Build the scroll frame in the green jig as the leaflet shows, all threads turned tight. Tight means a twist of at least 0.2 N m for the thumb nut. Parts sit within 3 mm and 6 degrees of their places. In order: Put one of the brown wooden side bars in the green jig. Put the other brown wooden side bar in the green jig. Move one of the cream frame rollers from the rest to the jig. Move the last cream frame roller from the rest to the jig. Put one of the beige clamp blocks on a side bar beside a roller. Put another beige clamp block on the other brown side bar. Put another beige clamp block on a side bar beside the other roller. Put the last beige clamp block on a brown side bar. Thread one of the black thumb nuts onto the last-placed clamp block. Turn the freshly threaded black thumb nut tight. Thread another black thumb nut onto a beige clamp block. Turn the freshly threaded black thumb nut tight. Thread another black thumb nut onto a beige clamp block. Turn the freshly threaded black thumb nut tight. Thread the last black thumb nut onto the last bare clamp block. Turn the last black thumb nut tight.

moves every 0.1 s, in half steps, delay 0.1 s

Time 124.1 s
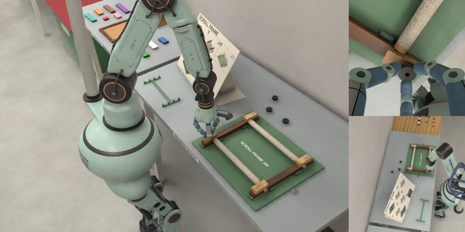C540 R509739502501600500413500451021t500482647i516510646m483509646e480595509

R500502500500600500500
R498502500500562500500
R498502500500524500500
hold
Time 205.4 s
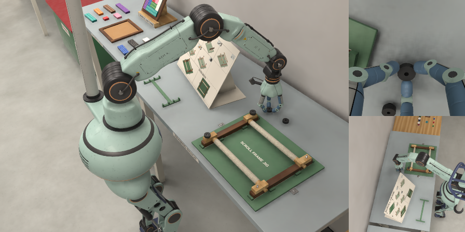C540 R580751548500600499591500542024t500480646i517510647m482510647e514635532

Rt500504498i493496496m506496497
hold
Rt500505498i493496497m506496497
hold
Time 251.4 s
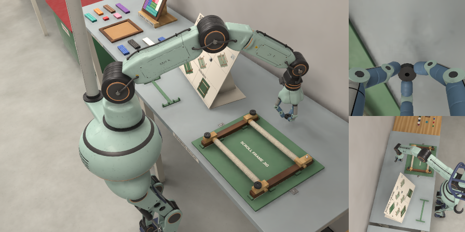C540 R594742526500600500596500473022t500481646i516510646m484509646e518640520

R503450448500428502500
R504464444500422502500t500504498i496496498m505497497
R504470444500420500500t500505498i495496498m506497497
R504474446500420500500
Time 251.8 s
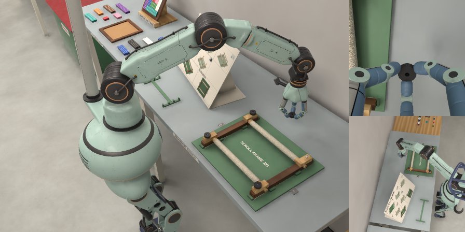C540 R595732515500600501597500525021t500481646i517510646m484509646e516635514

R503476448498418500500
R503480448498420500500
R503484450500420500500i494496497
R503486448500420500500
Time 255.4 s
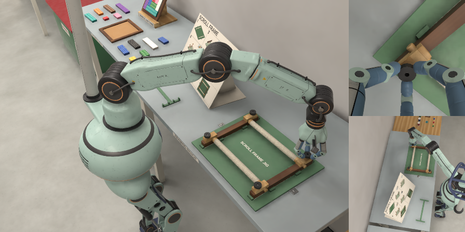C540 R599739469500600500434499575021t500481646i517509646m484509646e519649489

R500502500500608500500t500505498i495497498m504497498
R500502500500612500500i494497497m505497498
R500502502500610500500
R500502502500610500500m504496498
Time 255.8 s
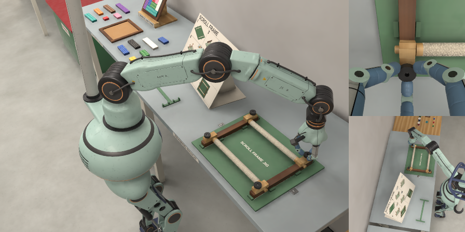C540 R599739469500600500509500600021t500481646i517509646m484509646e519649489

R500502500500608500500
R500502500500610500500
R500502500500608500500
R500502502500610500500
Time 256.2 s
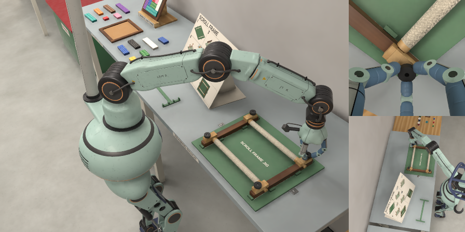C540 R599739469500600500578500562021t500481646i516509646m484509646e519648489

R500502502502608500500
R500502500502608500500
R500502500500612500500
R500502500500610500500
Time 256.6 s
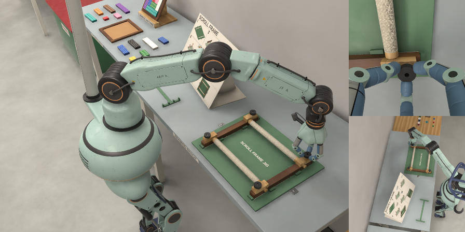C540 R599739469500600500599500486021t500481646i516509646m484509646e519648489

R500502502500608500500
R500502502500610500500
R502502500500610500500
R502502500500608500500
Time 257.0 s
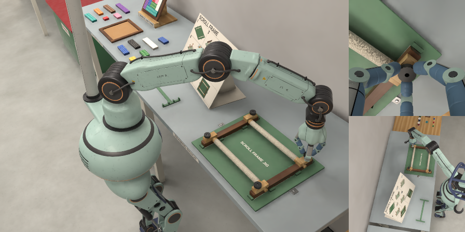C540 R598739469500600500558500419021t500482646i516509646m484509646e519648489

R500502500500610500500
R500502500500610500500
R500502500500608500500
R502502500500608500500
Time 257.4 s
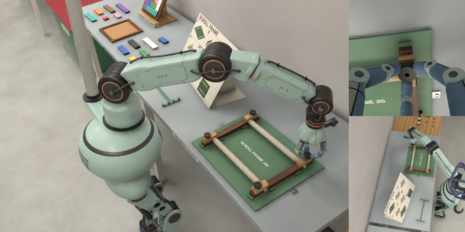C540 R598739469500600500481500402021t500482646i516509646m484509646e519649489

R502502500500610500500
R500502500500610500500
R500502500500610500500
R500502500500608500500
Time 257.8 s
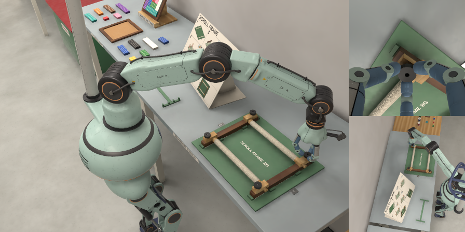C540 R598739469500600500416500446021t500482646i517509646m484509646e520649489

R500502500500604500500
R500502500500564500500
hold
hold
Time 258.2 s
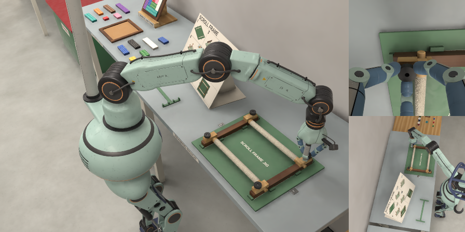C540 R599739469500600501400500503021t500482646i517509646m484509646e519649489

hold
Rt500503499i497499499m502498499
R500502500500500500500t500501500i499500500m501500500
Rt500498500i502501500m498501500
Rt500498500
hold
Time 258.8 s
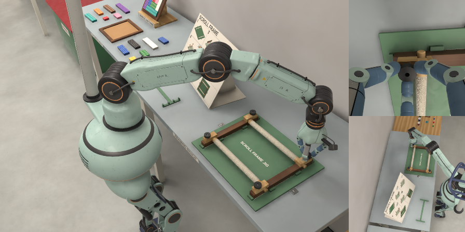C540 R599739469500600501400500504024t500480646i518510646m483510646e519648489

hold
R500500500500474500500t500498500i502501500m498501500
R500498500500430500500t500497500m497502500
R500498500500400500500i502502501m497502501
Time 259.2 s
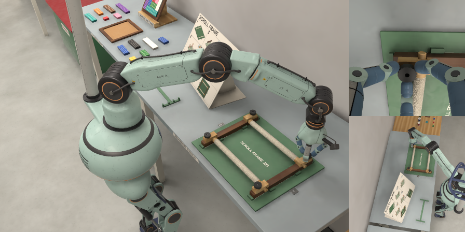C540 R599740469500600501401500489027t500479646i519511646m482510646e519649489

R500500498500390500500t500498501
R500500500500390500500
R500500500500392500500t500499500
R500500500500390498500
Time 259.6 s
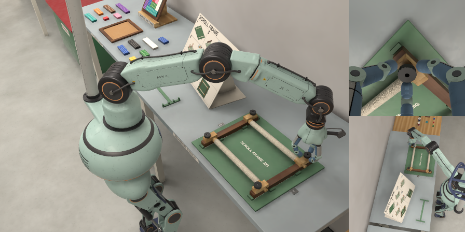C540 R598739469499600500440500420032t500476647i521512647m479512647e520649489

R500500500500388498500
R500500500500388500500
R500500500500390500500
R500500500500388500500
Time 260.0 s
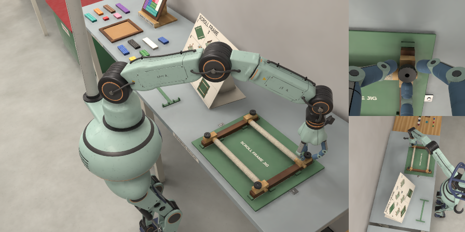C540 R599739469500600500518500402032t500476646i521512647m479512647e519649489

R500500500500390500500
R500500500500390500500
R500500500500388500500
R500500500500390500500
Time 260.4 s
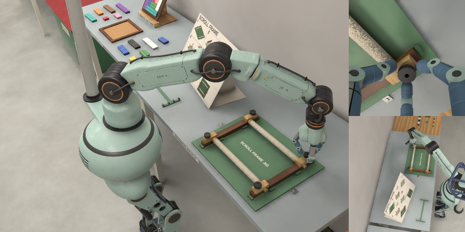C540 R599739469500600500584500447032t500476646i521512647m479512647e519649489

R500500500500388500500
R500500500500388500500
R500500500500390500500
R500500500500390500500
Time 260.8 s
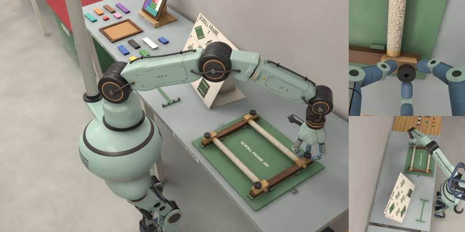C540 R599739469500600500596500527032t500476646i521512647m479512647e519648489

R500500500500390500500
R500500500500388500500
R500500500500388500500
R500500500500390500500
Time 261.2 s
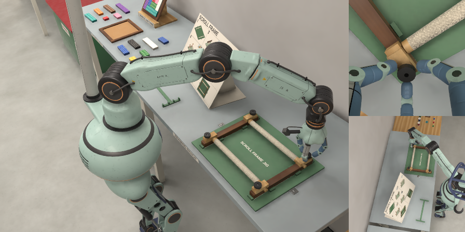C540 R599739469500600501546500589032t500476646i521512647m479512647e519649489

R500500500500388500500
R500500500500388500500
R500500500500388500500
R500500500500388498500t500502500i497498499m503498499
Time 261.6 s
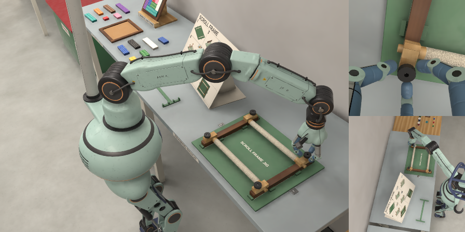C540 R599739469499600500466499594032t500476646i521512647m479512647e520649489

R500500500500388498500t500506498i492495497m508495497
R500500500500414500500t500502500i497498499m503498499
R500500500500458500500t500500501i501501501m499501501
R500500500500490500500t500498501i503502501m496503501
